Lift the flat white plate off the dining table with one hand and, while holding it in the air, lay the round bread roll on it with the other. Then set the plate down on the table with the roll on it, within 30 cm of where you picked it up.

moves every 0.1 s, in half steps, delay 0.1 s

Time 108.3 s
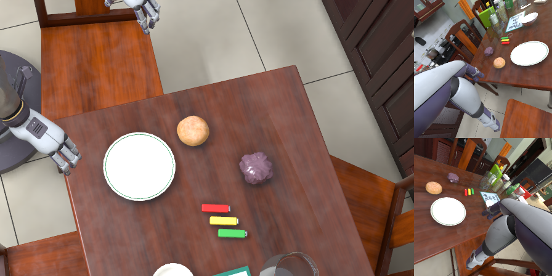C569 R455860374501600500586499449106t516488636i528615637m505616638r482616634 L495867469500600500414500551106t517512636i528385637m506384638r482384634

hold
R502502499502502499500t500506501i499494501m500494500r501494500 L504502495498500501500
R504506498504506500500t500511501i499489501m500488500r501488500 L510504488496498500500
R507514496509514500500t500511501i499487500m500488500r501488500 L523508475492498502500
R510522493513522500500t500512500i499490500m500488500r501489500 L537510459486498503500
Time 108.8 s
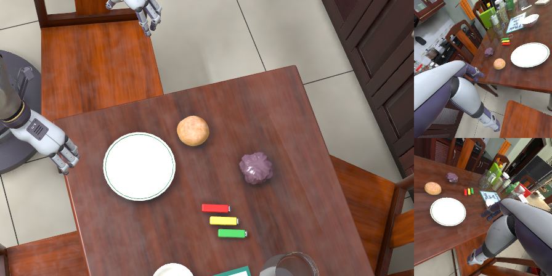C569 R456861374501600502584500446094t517496637i528606639m505607638r483607634 L496868467499600498414501550106t517512636i528385637m505384638r482384634

R515532490521530501500t500511500i499490500m500488500r501489500 L551516442479496504500
R519538488526538498500t500511500i499489500m500488500r501489500 L563520430474494502500
R520542487529542499500t500511500i499490500m500488500r501489500 L572522421470494502500
R520542487529544499500t500510500i499490500m500488500r501488500 L575522417466494504500
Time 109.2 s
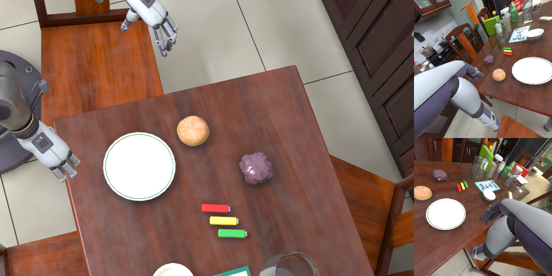C569 R459868372504598519568511428067t517509637i526593638m506593638r484594634 L508872452497598481412506547106t517512636i528385637m505384638r482384634

R520544487527546500500t500509500i499489500m500488500r501488500 L575526419466494504500
R519544488527546500500t500509500i499488500m500488500r501488500 L574526420465496502500
R520544490527546500500t500509500i499487500m500489500r501488500 L574526424464496500500
R520544490525548501500t500510500i499493500m500495500r501494500 L571530428464496500500
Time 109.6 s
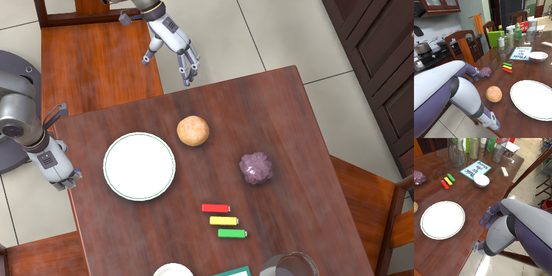C569 R464878371515592537540529413041t517521637i525579638m506578638r486579634 L523878433495590457410515541106t517512636i528385637m505384638r482384634

R518544491525548501500t500502500i500498500m500499500r500495500 L564534436465496502500
R516542492525546501500t500503499i500496499m500497499 L559538443464496505500
R517542494525548501500t500502500i500498500m500498500 L552544451464496505500
R517542494525548501500t500502500i500498500m500499500 L541552461464496505500
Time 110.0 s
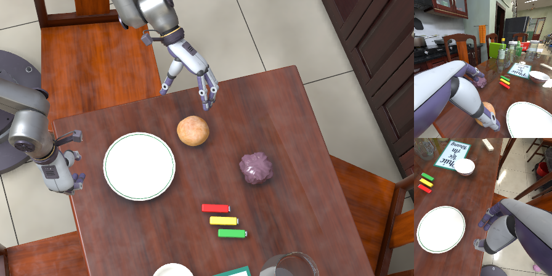C569 R469887369530583547507547412029t517527637i524572638m506573638r486572634 L536886418494576435408521534106t517512636i528385637m505384638r482384634

R515540495526548503500t500504500i500498500m500499500 L529550474470496506500
R514540497524548503500t500501500i500499500m500499500 L519548484475498508500
R513540500524548503500t500505499i500498499m500498499 L510536493480498506500
R513538500524548503500t500501500i500501500m500501500 L505526497488498504500
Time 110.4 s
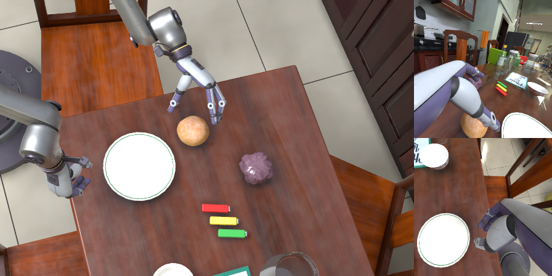C569 R473896368547574548476563426025t517530637i524571638m506571638r486572634 L541896413491560421407522528106t517512636i528385637m506384638r482384634

R512536501522546504500t500501500m500501500 L501512497
R511536504523544506500 L500506500498500501500
R511532504521540505500
R509526504518534504500
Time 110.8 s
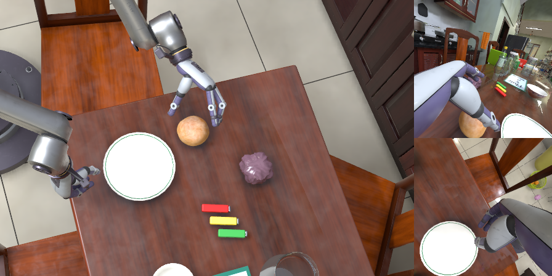C569 R476904368560568542451573452024t517531637i524571638m505572638r486572634 L541899412491557418406523526106t517512636i528385637m506384638r482384634

R505516504513524503500
R504512503508514503500
R503504501504508500500
hold
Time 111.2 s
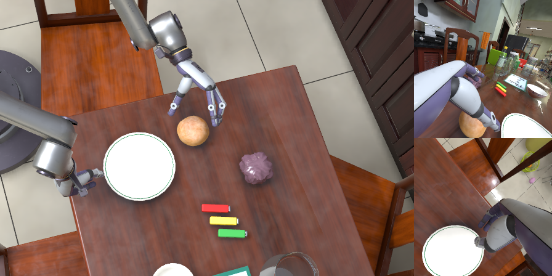C569 R478907369565566538443575466024t517531637i524571638m505572638r486572634 L541898412491557418406523526106t517512636i528385637m505384638r482384634

R500500500500500500500
hold
hold
R503504501
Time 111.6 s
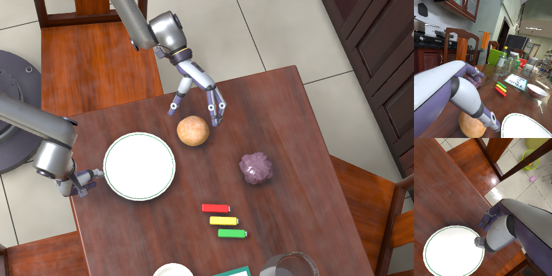C569 R478907369566565537443576468024t517531637i524571638m506572638r486572634 L541898412491557419406523526106t517512636i528385637m505384638r482384634

R507512501
R513522503
R517530503
R519534502
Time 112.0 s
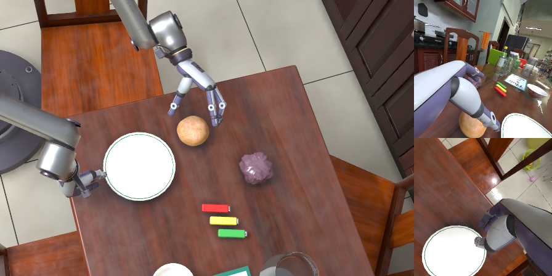C569 R480910369566565537443576468024t517531637i524571638m506572638r486572634 L541898412491557419406523526106t517512636i528385637m506384638r482384634

R520536503
R515534503
R511530504
R507524501
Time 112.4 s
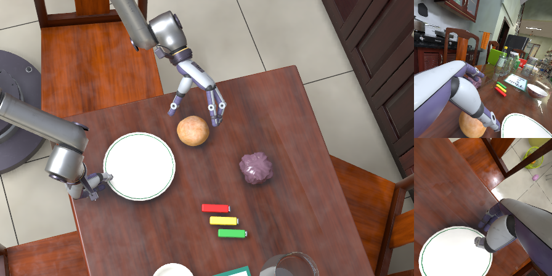C569 R484918370566566537443576468024t517531637i524571638m505572638r486572634 L541898412491557419406523526106t517512636i528385637m505384638r482384634

R504516503
R501508502
hold
R500502500
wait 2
R503502501m500501501 L500508500
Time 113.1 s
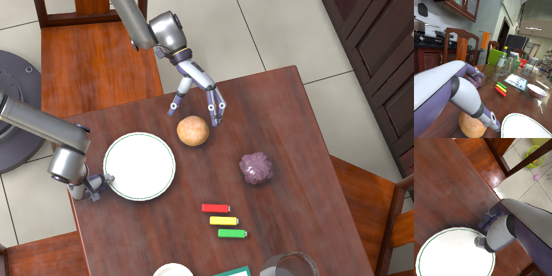C569 R485921370566566537443576468024t517531637i524571638m506571637r486572634 L541898412491557419406523526106t517512636i528385637m506384638r482384634

R506504504i500501500 L502520499
R511506508 L503538501
R513506509 L504552503
R516506510i500502500 L504558503
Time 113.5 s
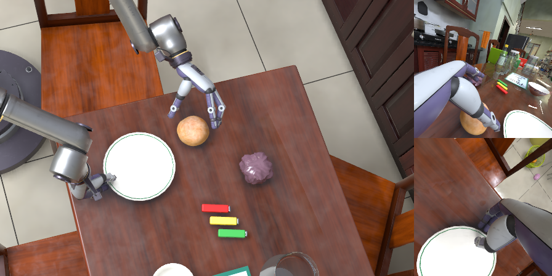C569 R486921371566566537443575468023t517531637i524570638m505570637r486572634 L542905412491557419406522526106t517512636i528385637m505384638r482384634

R517506512m500503501 L502556499
R517506512 L502550499
R514506511m500504502 L502544499
R513506509i500503501 L501536502
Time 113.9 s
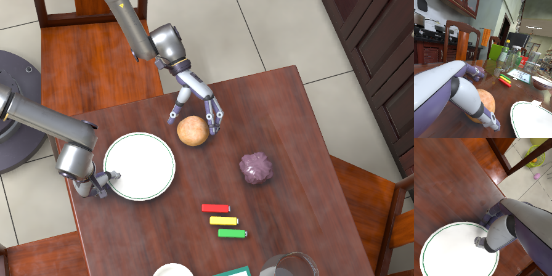C569 R489921373565566537443575468023t517531637i524571637m505570637r486572634 L542916413491557419406522527106t517512636i528385637m505384638r482384634

R511506508 L500526500
R510506506m500504501 L502514499
Rm500504501
Ri500503501m500505501
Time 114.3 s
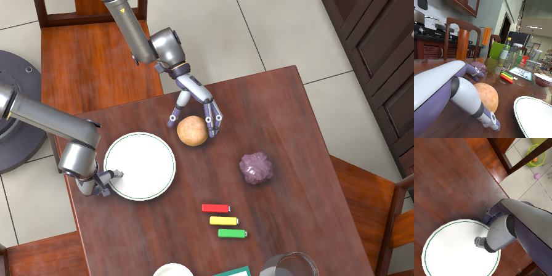C569 R490921374565566537443575468023t517531637i524571638m506571638r486572634 L542921413491557418406523526106t517512636i528385637m506384638r482384634

hold
Rm500504501r500499500 Lm500501500r500501500
R502508504t500505500i500496500m500501500r501494500 Lt500494501i499506501m500506500r501506500
Lt500489501i499511501m500512500r501512500
Ri500495500r501494500 Lt500488501i499513500m500512500r501512500
Rt500504500i500495500m500502501r500500499 Lt500488500i499511500m500512500r501512500
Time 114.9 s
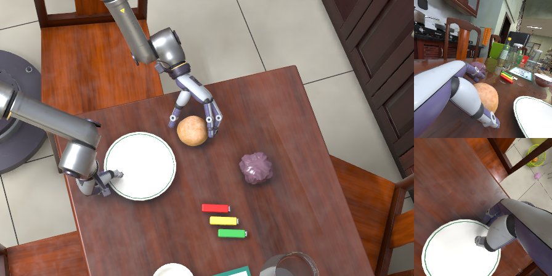C569 R490921374565566537443575467019t517534637i524569638m505570637r487568634 L542921413491557418406523526099t517506637i528391638m505390638r483390634

Rt500504500i500499500 Lt500489500i499510500m500512500r501512500
Rt500504500i500501500 Lt500499500i500501500m500501500r501506500
Rt500504500 Lt500496500i500503500m500501500r501506500
Rt500504500 Lt500496500i500502500m500501500r500504500
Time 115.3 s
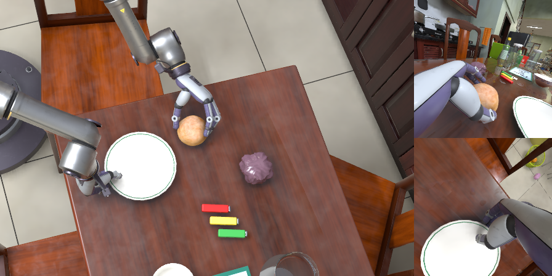C569 R490921374565566537442575467014t517538637i524567638m505570637r487568634 L542921413491557418406523526075t517495637i527403638m505403638r484403634

Rt500504500
Rt499504500
Rt499504500 Lt500497500i500502500m500502500r500503500
Rt500501500i500498500m500502501r500501500 Lt500497500m500502500
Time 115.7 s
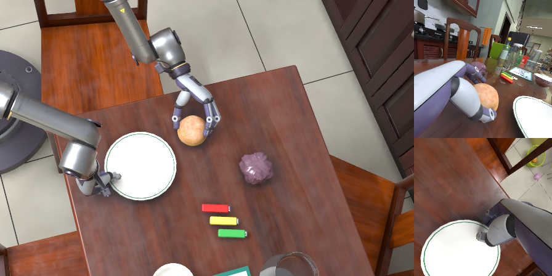C569 R490921374565566537442575467009t517544637i524568638m506570637r487569634 L542921413491557418406523526073t517493637i526405638m506403638r484406634

Rt501507497i499493498m500499500r500499500 Lt500496500i500502500m500502500r500503500
Rt502517493i499487496m500496499r500498499 Lm500503500r500503500
Rt503526487i499482493m500493498r500496499 Li500502500
Rt503524487i499483493m500494497r500496499 Lt499496500r500503500
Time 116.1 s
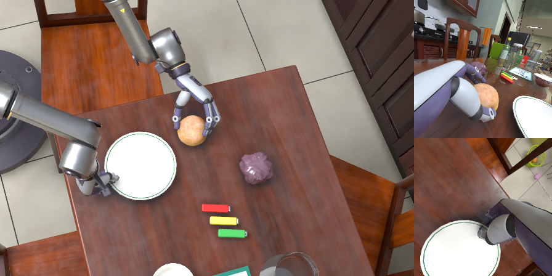C569 R490921374565566537442575467000t517550635i524565638m506568637r487568633 L542921413491557418406523526069t517491637i526407638m506404638r485408634

R503502501503500496500t503523488i499482492m500493497 L500496500i500502500m500503500
R503500501505500493500 L498488501r500503500
R500496500508500485500t503522489r500497499 L497472499t500496500i500502500r500503500
R500490500511500478500 L499452498m500502500r500503500
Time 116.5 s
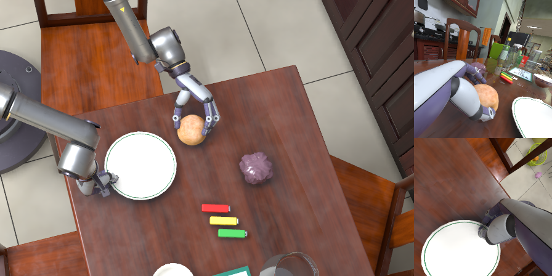C569 R491921374567564538444577469000t517552634i524564637m506567636r487566633 L542919413491557418406522526065t516490637i526409638m505407638r485410634

R497486499514500475500 L499432498t500497500r500503500
R497484499516502474500 L497416499500502500500
R496484497516502474500 L492404493500506500500t500498500m500502500r500503499
R496486497514500475500 L485402488501508502500t500499500
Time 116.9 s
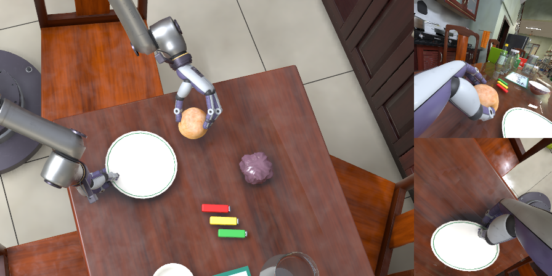C569 R491918374577546544459589478000t517551635i524564637m505566636r487565633 L542903412490557418406523527064t517489637i526410638m505407638r485412634

R495488496513500473500 L465422475501510502500
R495488496515500472500t504525487i499483493m500495498r500499500 L442446457500514500500
R497484495516500474500 L428474442500516500500
R498482496514500475500 L422488439500516500500r500501500
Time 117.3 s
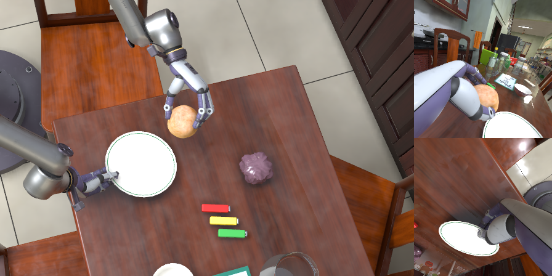C569 R490915374584528547475596486000t517549635i524564637m506566636r487565633 L534889406484557420409522534064t517489637i526410638m506408638r485413633

R499474498512500476500 L419498438500516500500
R497466499511498478500 L421504437500516500500
R499458498510498484500 L430508446500514500500t500499500
R499458498506500490500 L442510456500510500500
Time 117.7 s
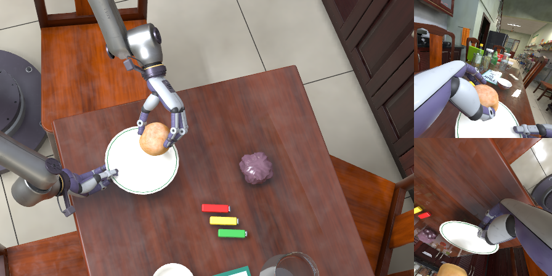C569 R490908374587508549493600496000t517549635i524564637m505566636r487565633 L514888391474558423414522546064t517489637i526410638m505408638r485413634

R500462500 L460510469500508500500
R501474502503500496500 L478506482
R501486502 L489502492
hold
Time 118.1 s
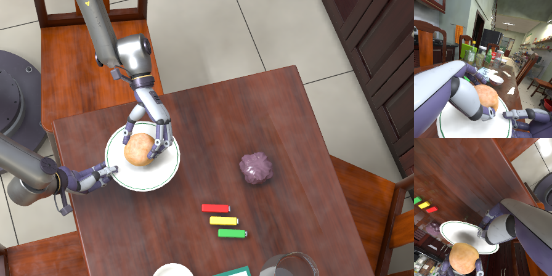C569 R490901374587505549496600498000t517549635i524564637m506566636r487565633 L506889385470558424416522550064t517490637i526410638m505408638r485413634

R500498500501498497500
Ri499484494m500496499
L500500500
L502504499
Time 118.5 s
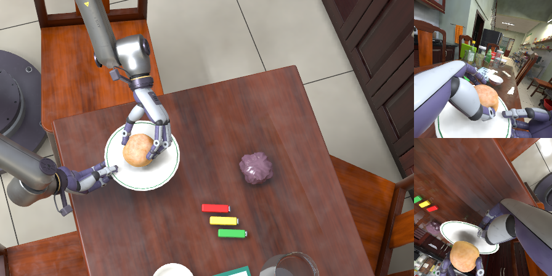C569 R490901374587504549496600498000t517549635i524564637m506566636r487565633 L506889385470558424416522550064t517490637i526410638m506408638r485413634

L504508498
L506512499
L506516499
L507520496
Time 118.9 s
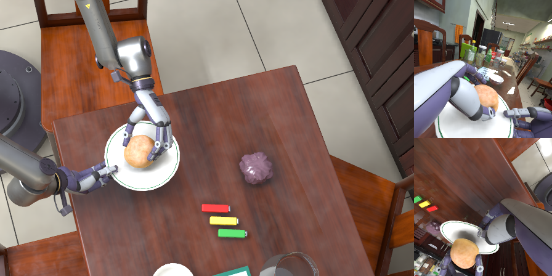C569 R490901374587504549496600498000t517549635i524564637m506566636r487565633 L507892385470558424416522550064t517490637i526410638m506408638r485413634

L507518496
L507518496
L508516498
L506514499
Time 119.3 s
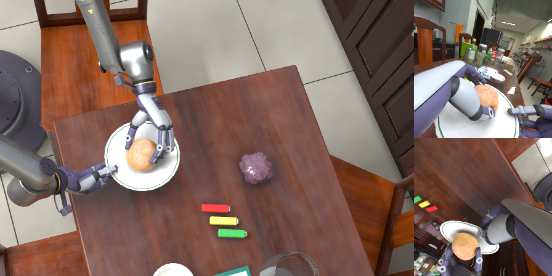C569 R490901374587504549496600498000t517549635i524564637m506566636r487565633 L508896384470558424416522550064t517490637i526410638m506408638r485413634

L504510498
Rt505527486r500498500
hold
hold
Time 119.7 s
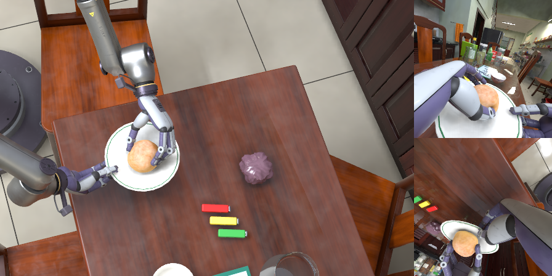C569 R490901374587504549496600498000t517549635i524564637m505566636r487564633 L509898384470558424416522550064t517490637i526410638m506408638r485413634

Lt500499500i500499500
Lt500504501i501494501m500495500r499494501
Lt500513501i501487501m500486500r498482501
Lt500516500i501485500m500481499r498480500
Lt500514499i501485499m500485499r499484499
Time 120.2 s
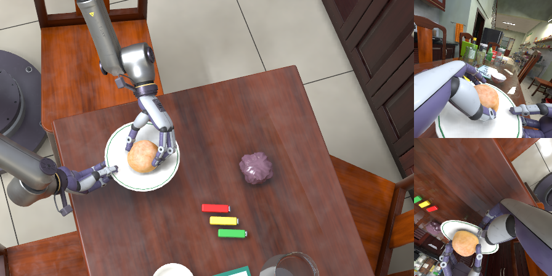C569 R490901374587504549496600498000t517549635i524564637m505566636r487564633 L509898384470558424416522550075t517495638i527404639m506403639r484406635

Lr499490499
hold
Rm500496499r500497499
L500498500
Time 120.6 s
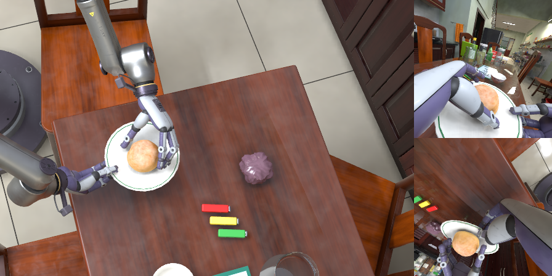C569 R490901374587504549496600498000t517549635i524564637m505566636r487564633 L509898384470558424416522550103t517509637i528389638m506389638r483390634

L500490500
L500478500
L501460502
L500444504
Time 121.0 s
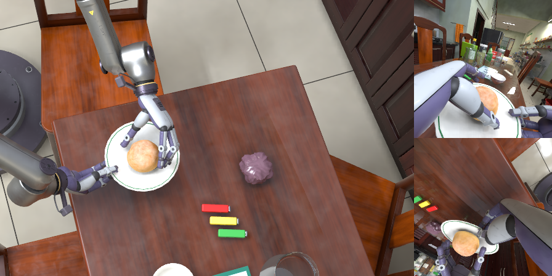C569 R490901374587504549496600498000t517549635i524564637m505566636r487563633 L509895384470558424416522550104t517509637i528389638m506388638r483388634

R500504500 L504438516
R500510500 L507438532
R500520500500502500500 L514448554
R500528500 L517458570
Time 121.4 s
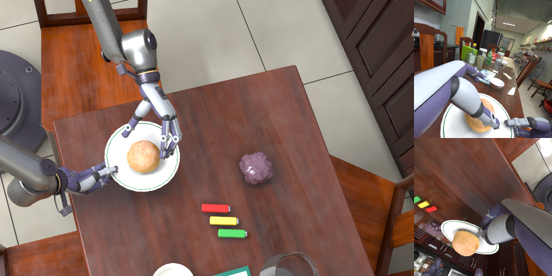C569 R490902374587504550496600498000t517549635i524564637m506566636r487563633 L510884386470558424416522550104t517509637i528389638m505388638r483388634

R500532500499500503500 L520470579
R500530500498500505500 L520478584
R501528502496500509500 L519484578
R503524501492500511500 L516486566
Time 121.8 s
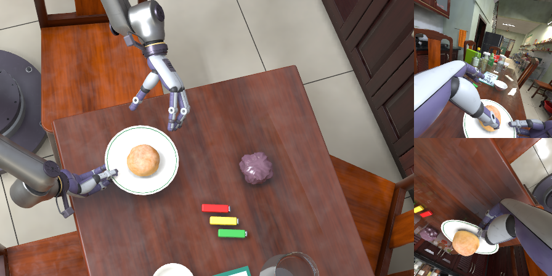C569 R490909373587508549493600496000t517549635i524564637m506566636r487563633 L514875404471558424416522549104t517509637i528389638m506388638r483388634

R502518499491500513500 L512490546
R503512501491500518500 L506496526
R503508501489500522500 L501498511
R504506503488500520500
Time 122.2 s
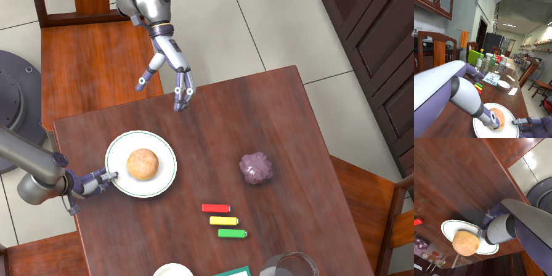C569 R490914373585522548481598490000t517549635i524564637m506566636r487563633 L517873415470558424416522550104t517509637i528389638m506388638r483388634

R504506503488500520500
R504508503489500522500
R504506503487500522500
R503508501487500522500
